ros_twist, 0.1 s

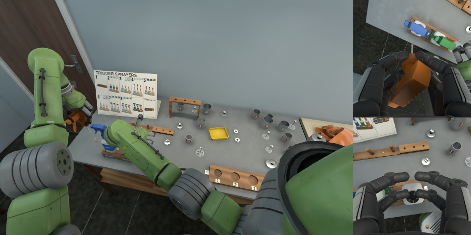R 600 -62 185, 44 -38 -82, -65 -76 0, 8, tips 18 -12 131, 18 12 131, -18 14 132, -18 -13 132. L 649 163 344, 0 0 -100, -18 -98 0, 11, tips 19 13 146, 18 -14 146, -18 -14 145, -18 14 146. Base. Head -22 48. Camera 109 -29 841, 62 -25 -74, -37 -93 0

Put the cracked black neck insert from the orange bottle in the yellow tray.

right_twist: {linear: {x: 0.000, y: 0.000, z: 0.000}, angular: {x: 0.00, y: 0.00, z: 0.00}}
right_gripper: {position: 0.015}
right_thumb: {thumb_x: 0.000, thumb_y: -0.061, thumb_z: 0.000}
right_index: {index_x: 0.000, index_y: 0.047, index_z: -0.002}
right_middle: {middle_x: 0.000, middle_y: 0.042, middle_z: -0.002}
right_ring: {ring_x: 0.000, ring_y: -0.045, ring_z: 0.001}
left_twist: {linear: {x: 0.000, y: 0.000, z: 0.000}, angular: {x: 0.00, y: 0.00, z: 0.00}}
left_gripper: {position: 0.000}
left_thumb: {thumb_x: 0.000, thumb_y: 0.000, thumb_z: 0.000}
left_index: {index_x: 0.000, index_y: 0.000, index_z: 0.000}
left_middle: {middle_x: 0.000, middle_y: 0.000, middle_z: 0.010}
left_ring: {ring_x: 0.000, ring_y: 0.000, ring_z: 0.000}
cmd_vel: {linear: {x: 0.000, y: 0.000}, angular: {z: 0.00}}
head: {pan: 0.00, tilt: 0.00}
